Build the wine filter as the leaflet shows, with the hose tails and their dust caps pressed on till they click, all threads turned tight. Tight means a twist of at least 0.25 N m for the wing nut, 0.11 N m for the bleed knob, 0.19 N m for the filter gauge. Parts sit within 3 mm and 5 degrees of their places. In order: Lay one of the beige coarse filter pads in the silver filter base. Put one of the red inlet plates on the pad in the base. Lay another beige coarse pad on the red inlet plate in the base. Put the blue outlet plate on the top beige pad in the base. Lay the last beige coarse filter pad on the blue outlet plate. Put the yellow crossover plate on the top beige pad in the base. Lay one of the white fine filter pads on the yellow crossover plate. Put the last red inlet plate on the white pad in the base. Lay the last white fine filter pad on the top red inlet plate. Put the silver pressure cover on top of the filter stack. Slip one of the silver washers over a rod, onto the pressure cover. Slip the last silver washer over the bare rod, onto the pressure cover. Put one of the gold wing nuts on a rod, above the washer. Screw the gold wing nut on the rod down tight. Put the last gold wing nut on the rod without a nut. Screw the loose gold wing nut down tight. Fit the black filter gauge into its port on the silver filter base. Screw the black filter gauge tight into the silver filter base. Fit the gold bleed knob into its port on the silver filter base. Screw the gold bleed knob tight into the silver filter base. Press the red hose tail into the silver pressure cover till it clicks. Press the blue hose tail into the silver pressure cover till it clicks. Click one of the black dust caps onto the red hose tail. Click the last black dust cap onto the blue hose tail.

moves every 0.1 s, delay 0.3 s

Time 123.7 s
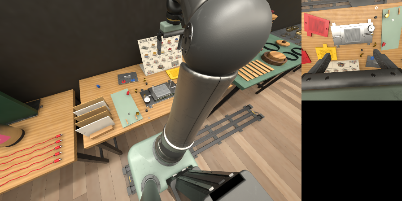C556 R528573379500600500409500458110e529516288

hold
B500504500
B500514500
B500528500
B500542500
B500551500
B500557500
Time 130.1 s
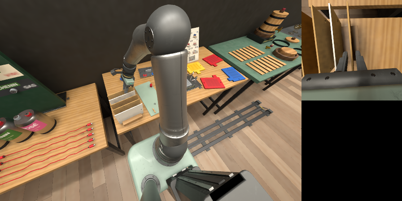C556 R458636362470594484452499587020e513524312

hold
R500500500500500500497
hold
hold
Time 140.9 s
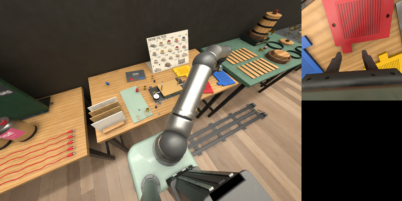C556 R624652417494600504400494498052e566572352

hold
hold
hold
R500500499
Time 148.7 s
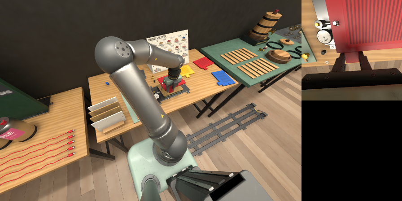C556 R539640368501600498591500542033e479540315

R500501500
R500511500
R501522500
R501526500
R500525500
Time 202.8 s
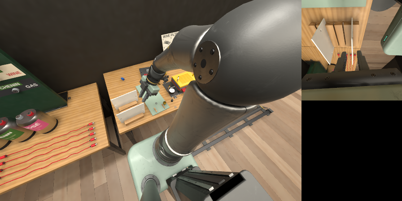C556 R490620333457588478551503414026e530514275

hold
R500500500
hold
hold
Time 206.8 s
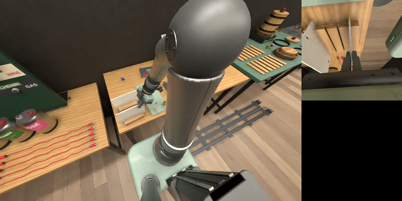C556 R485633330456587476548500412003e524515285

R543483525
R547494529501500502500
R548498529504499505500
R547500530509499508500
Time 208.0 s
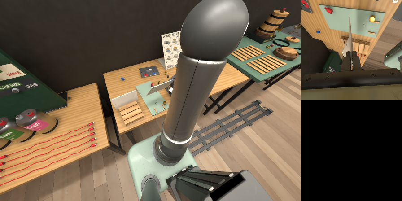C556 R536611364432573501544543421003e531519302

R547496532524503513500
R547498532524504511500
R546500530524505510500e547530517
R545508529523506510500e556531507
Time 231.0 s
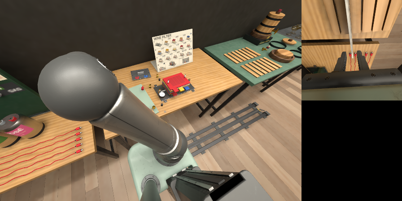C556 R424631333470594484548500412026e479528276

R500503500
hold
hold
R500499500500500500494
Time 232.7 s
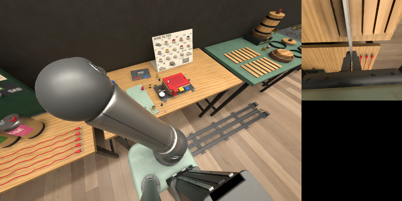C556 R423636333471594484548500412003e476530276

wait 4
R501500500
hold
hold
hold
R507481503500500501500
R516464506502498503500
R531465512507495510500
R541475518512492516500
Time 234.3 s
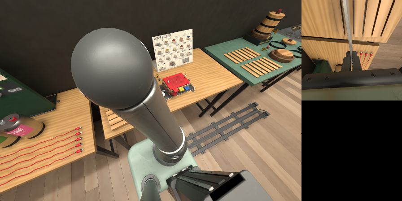C556 R434624337461591489552512416003e498520278

R550486521521492516500e558501500
R550485521522493515500
R550485521524494514500
R551485521525495513500e561514500
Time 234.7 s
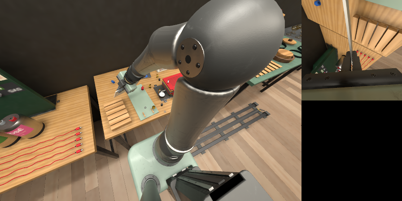C556 R455617347437578506555549432003e529515281

R551487521525496512500e569522502
R552490520524497512500
R553495519523500511500
R554501519520504510500
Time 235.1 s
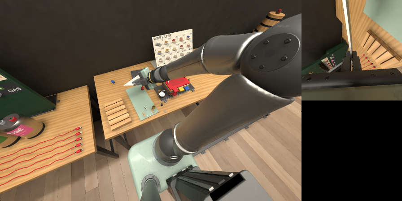C556 R481609358418552524543583464003e555519281

R554508518513509509500
R553516517506513508500
R550522515502514508500
R549527514502514508500
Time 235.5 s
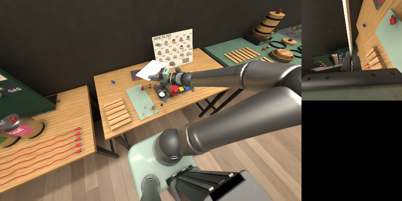C556 R501607365411529536529596493003e587535280

R548530513502514509500
R544530511502514509500
R534527509502511506500
R522522506502507504500
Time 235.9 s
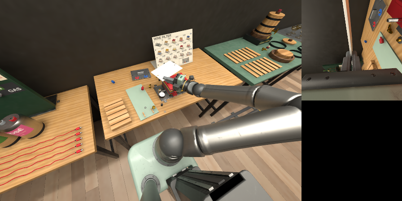C556 R527616374419512557513599498003e605553276

R512517504501504503500
R506514501500503502500
R501508500
R500502500
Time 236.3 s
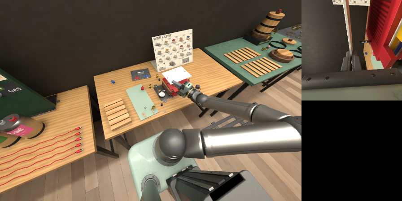C556 R543628378428501570502600500003e616573272

hold
hold
R500503501e500499504
R500507501
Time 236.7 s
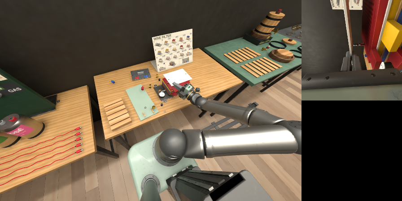C556 R544632378430500572500600500003e618578271

R500509501498499499500
R500510500495500497500
R499511501493500496500
R499510501493500497500
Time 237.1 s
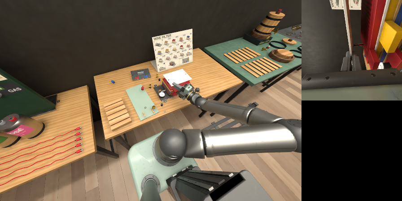C556 R544634378430500571500600500003e618578273

R500506501495500498500
hold
hold
R500497500498500499500
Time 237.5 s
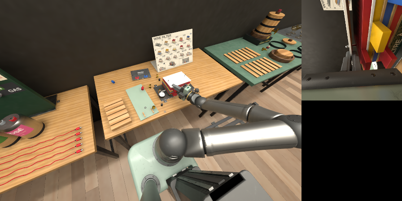C556 R544638379430509571504600492003e617575275

R500495500497500498500
hold
R500499500499500500510
hold
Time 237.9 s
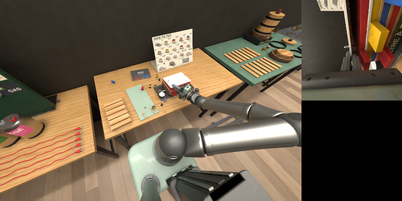C556 R544638379430513570506599488003e615572276

hold
hold
R501500499
R505500495
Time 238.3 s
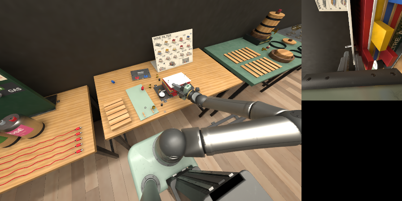C556 R544637379430515570507599485013e614569276

R510500490
R511499488
R510499489
R507500493
hold
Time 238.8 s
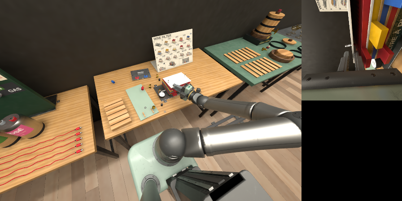C556 R546637376430515570507599486013e614568274

hold
hold
R499490500
R499480500
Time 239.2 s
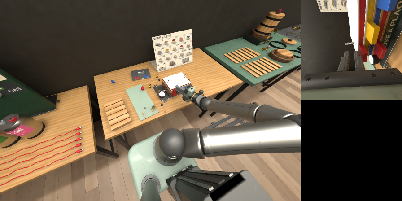C556 R549637373430515570507599485013e613565271

R500480500
R501484500
R500491500
hold
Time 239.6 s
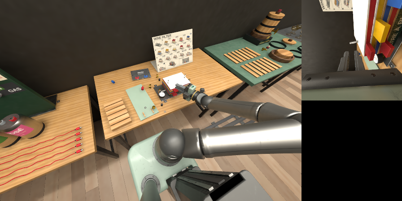C556 R549632373430515570507599486013e610561270

hold
hold
hold
B500509500
B500524500
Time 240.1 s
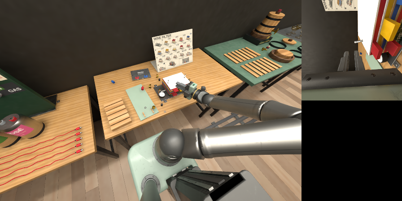C556 R549628373430515570507599486013e608557269

B500539500
B500546500
R500500500 B500543500
B500533500
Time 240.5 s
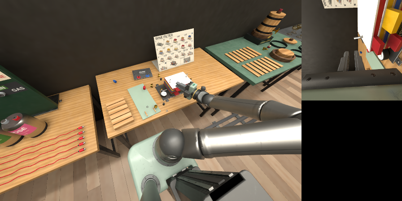C556 R549628373430515570507599486013e610557270

B500516500
hold
hold
hold
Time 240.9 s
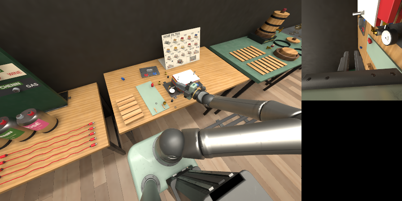C556 R549628373430515570507599486013e609557269

hold
hold
hold
R491491513496502496500
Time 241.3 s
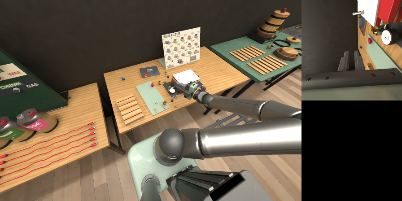C556 R549628373430515570507599486013e608557269

R482483528491505492500
R474489537488507489500
R473498541486508487527e474473538
R472503544485509485500e468472545
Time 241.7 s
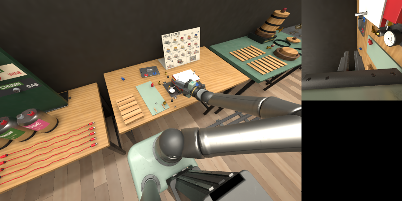C556 R546626378433521571511598481013e606555270

R471505544484509484500e457470550
R472506542483510484500e447470551
R472505543482511483500e447478551
R472504542482511482500e456492551
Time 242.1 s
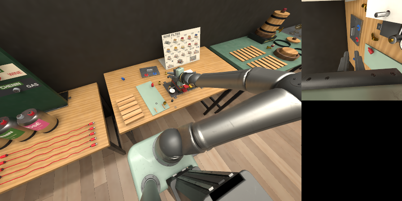C556 R534625396449549571526587459013e594542286

R474503542482512481500e463505555
R474502542483512481500e463514559
R474503541483512482500e459522562
R474504541483512482500
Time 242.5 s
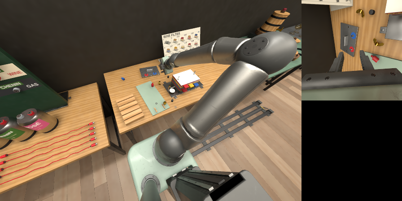C556 R523627412472574561537567436040e573534309

R473505541484511482500e451542565
R474511538486510483500e452555562
R477518535487509485500e450565556
R483530528488508486500e448567545
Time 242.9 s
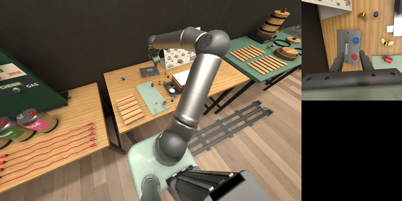C556 R509628432508592538538533413040e556544335

R488541520490507487500e446562532
R494540512493505490500
R498531506496503494500
R501518502
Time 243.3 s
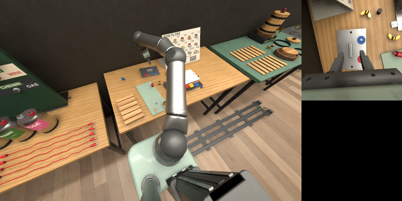C556 R500638446532593517530507405040e534570359

R501508501
hold
hold
R502514502500501500500
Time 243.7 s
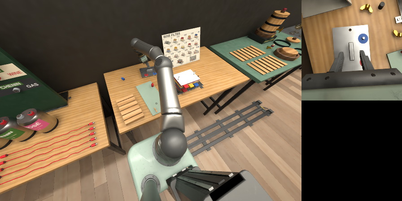C556 R498649448539591510527499404040e521585364

R505527503
R505528503
R503520501
R502514500
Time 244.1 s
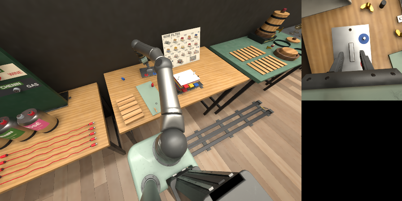C556 R499653449540591510526500403040e521586365

R502510501
R501505500
hold
hold
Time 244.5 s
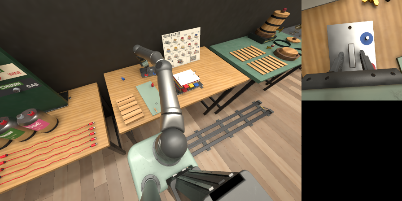C556 R501661449540591510526500403040e522591366

R500500500500500500460
hold
hold
hold
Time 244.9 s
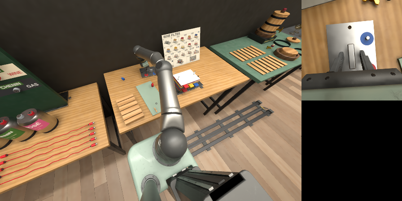C556 R501662449540591510526500403040e522592366

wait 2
R502478499
R506456497
R513441493501499500500
R518440489
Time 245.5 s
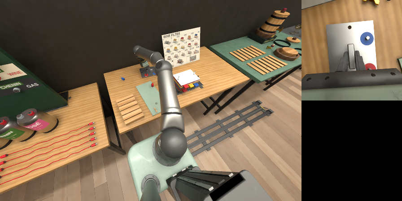C556 R501662449540591510526500403016e522592366

R524444486500498500500
R529449483500497500500
R537460479500497500500e536460476
R543470474500498500500e540462472
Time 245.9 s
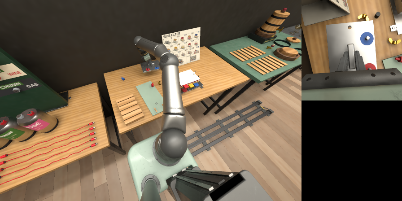C556 R506641446539591511527500404016e529578362

R548482472500497500500e543467469
R550491471500497500500
R551495470500497500500
R551496470500497499500
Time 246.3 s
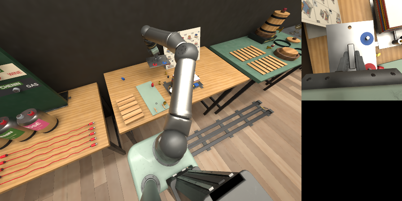C556 R522624437538591513531500405016e546561352

R550497470500497499500
R550498470500498500500
R550498470500498500500
R548499471499498500500e520486464
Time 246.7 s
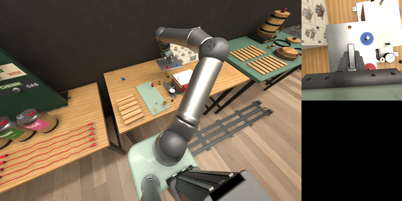C556 R544622424538591515536500407016e564550337

R540501475499498500500
R531503482500499499500
R518507490
R507510495
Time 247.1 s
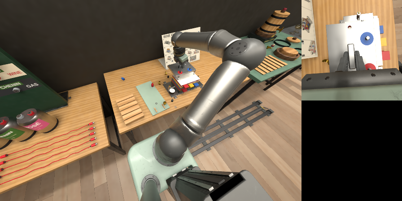C556 R564622413537591517540500408016e576543321

R501506498500500500500
hold
hold
hold
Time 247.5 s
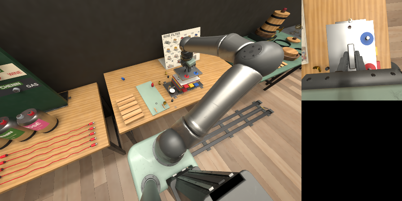C556 R576626406537591517541500409016e580542315

R501501500
R501504500
R501505500
R500505500500499500500
R500508500
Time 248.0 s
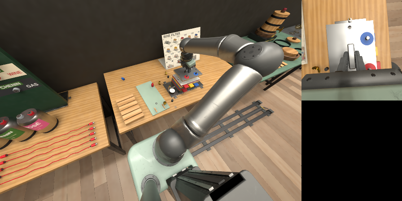C556 R576627406537591517541500409016e581543315

R500510500
R499511500
R499510499
R499505499
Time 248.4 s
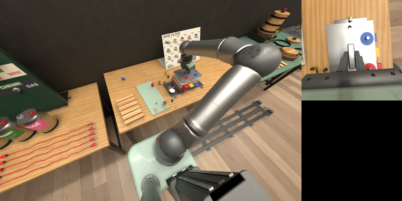C556 R577631406537591517542500409016e582544316

R500502499
hold
hold
R500499498499500502500
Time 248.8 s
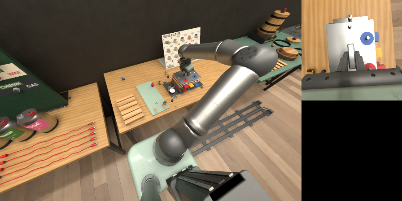C556 R577635406538591518542500409016e582546318

R499497498498500503500
R499496500
R499496502500500500500
R500497502
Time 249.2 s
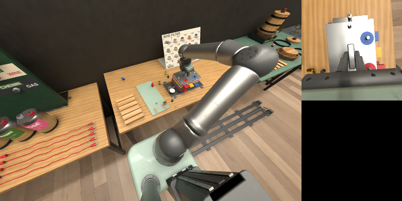C556 R576636406536592517542500409016e582546317

R502497501
R502497500
R502498498
R501499499
